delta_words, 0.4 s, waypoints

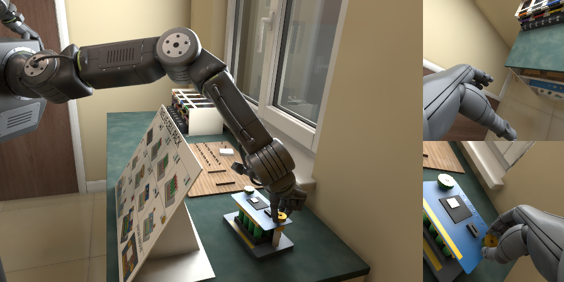R 182 402 559, 2 100 2, 70 -3 72, 20, tips 13 23 104, 20 55 105, 5 56 105, -8 35 48, -18 34 43. L -675 152 1160, 0 100 0, -28 0 -96, 81, tips 13 10 103, 18 -89 104, 3 -90 105, -11 -90 102, -24 -88 86. Base. Camera 500, 2 38 93, 100 -6 0

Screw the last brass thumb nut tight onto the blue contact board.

R right 1 down 1 away 1 cw 19 close 15t501514496i499493498m500493497r500500501l500500500 L right 0 B500500500
